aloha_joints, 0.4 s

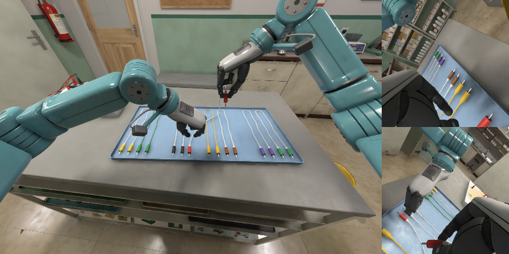R joints 99 26 -48 75 101 -97 -37, 562 -111 193, 0 3 -100, 2 100 3, 0, tips 15 37 124, 16 59 125, 7 45 63. L joints 95 28 -70 111 81 -68 -15, 489 -3 88, 28 0 -96, 1 100 0, 1, tips 16 -36 123, 16 -59 125, 7 -43 72. Torso joints 191. Base. Head 0 43. Camera 202 0 389, 73 0 -68, 0 -100 0
[1.665, 0.496, -1.224, 1.938, 1.420, -1.192, -0.258, 0.01, 0.016, -0.036, 0.123, 0.016, -0.059, 0.125, 0.007, -0.043, 0.072, 1.733, 0.450, -0.842, 1.301, 1.755, -1.696, -0.641, 0.00, 0.015, 0.037, 0.124, 0.016, 0.059, 0.125, 0.007, 0.045, 0.063, 0.191, 0.000, 0.000, 0.000, 0.001, 0.751]

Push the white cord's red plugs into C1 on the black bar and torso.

[1.629, 0.434, -1.199, 1.716, 1.653, -1.268, -0.369, 0.08, 0.015, -0.030, 0.124, 0.015, -0.063, 0.126, 0.007, -0.043, 0.075, 1.725, 0.490, -0.825, 1.304, 1.770, -1.725, -0.667, 0.00, 0.017, 0.052, 0.119, 0.019, 0.045, 0.120, 0.007, 0.045, 0.063, 0.191, 0.000, 0.000, 0.000, 0.003, 0.749]
